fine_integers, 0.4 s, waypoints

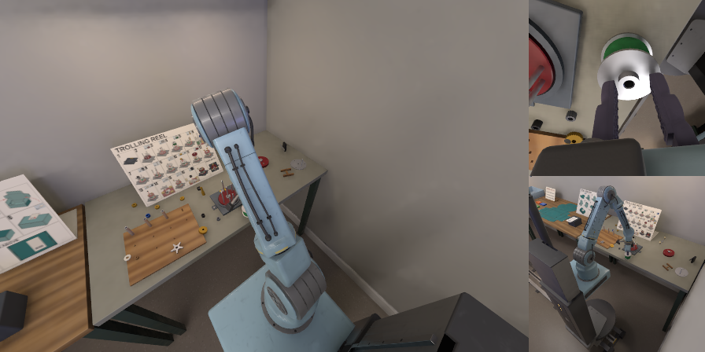R 440 -94 860, 0 0 -100, -86 -51 0, 29. Base. Camera 5 135 1512, 57 -44 -70, -61 -79 0
44001,-9376,85954,-27278,15543,-42,2923,0,0,0

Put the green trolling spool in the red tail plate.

43896,-9390,85381,-27280,15538,-55,2922,0,-2,0
